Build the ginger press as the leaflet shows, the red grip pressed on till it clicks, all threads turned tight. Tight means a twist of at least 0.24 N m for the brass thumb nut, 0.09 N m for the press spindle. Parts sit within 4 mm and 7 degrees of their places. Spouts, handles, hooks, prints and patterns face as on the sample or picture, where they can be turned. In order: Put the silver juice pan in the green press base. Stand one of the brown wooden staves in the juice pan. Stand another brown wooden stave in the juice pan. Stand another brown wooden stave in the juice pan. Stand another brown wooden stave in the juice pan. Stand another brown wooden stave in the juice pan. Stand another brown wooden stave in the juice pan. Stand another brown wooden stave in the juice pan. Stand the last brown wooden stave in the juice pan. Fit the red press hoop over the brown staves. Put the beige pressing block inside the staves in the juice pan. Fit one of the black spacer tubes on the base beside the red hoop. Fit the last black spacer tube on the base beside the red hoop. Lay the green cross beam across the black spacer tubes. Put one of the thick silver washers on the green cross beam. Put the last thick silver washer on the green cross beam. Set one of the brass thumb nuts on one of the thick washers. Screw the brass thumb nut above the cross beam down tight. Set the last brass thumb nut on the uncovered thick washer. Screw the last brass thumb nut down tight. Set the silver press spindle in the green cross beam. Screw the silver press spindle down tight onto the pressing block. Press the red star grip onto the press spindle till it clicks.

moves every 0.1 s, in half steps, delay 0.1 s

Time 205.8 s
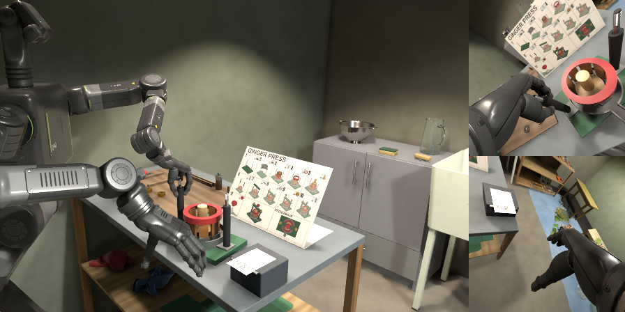C517 R471613425500600500600500496096t515488623i521606624m504606625r487607622l472604602e386552377 L458622547501600503423502437014t515470624i524441625m506440625r490457556l478458551e428542602

hold
Lt504479493m500510495
hold
hold
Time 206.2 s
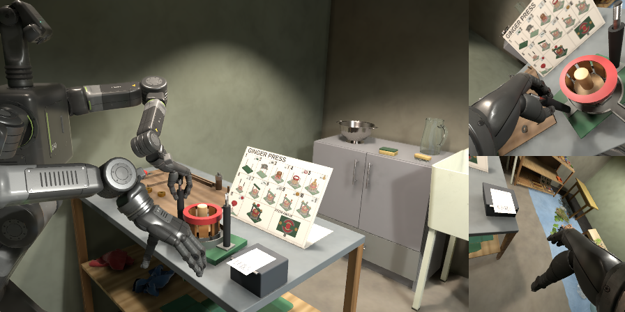C517 R471613425500600500600500496096t515488623i521606624m504606625r487607622l472604602e386552377 L458624547501600503423503437014t515470624i524441625m506440625r490457556l478458551e428544601

Lt501489497i498506498m500505498
Lt499500500i500501500m499500500
L499496501t499501500i500499500m500499500
Lt499501500i500499500m500498500
